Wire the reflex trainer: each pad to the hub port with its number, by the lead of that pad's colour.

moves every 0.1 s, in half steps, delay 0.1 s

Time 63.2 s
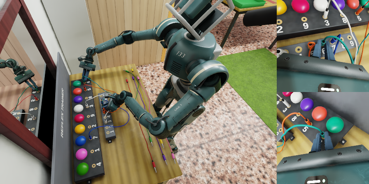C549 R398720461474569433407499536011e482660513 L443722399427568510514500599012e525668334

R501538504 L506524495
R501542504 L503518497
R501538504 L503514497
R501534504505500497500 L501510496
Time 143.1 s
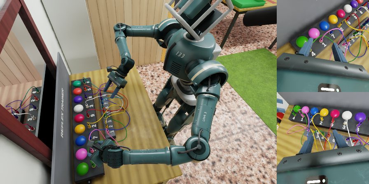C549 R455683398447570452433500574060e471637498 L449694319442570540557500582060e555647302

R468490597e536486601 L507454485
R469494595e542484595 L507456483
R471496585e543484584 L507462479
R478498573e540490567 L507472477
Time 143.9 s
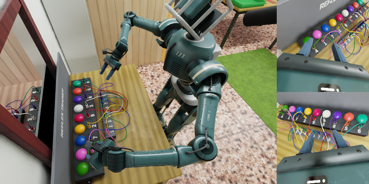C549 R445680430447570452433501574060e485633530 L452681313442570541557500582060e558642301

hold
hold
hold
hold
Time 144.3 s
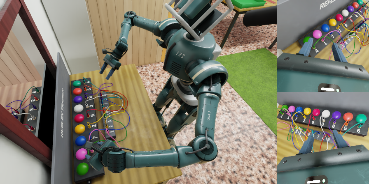C549 R445680430447570452433500574060e485633530 L452681312442570541557500582060e558642301

hold
hold
hold
hold
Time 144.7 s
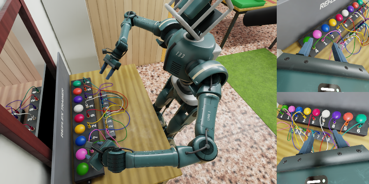C549 R445680430447570452433500574060e485633530 L452681312442570541557500582060e558642301

done
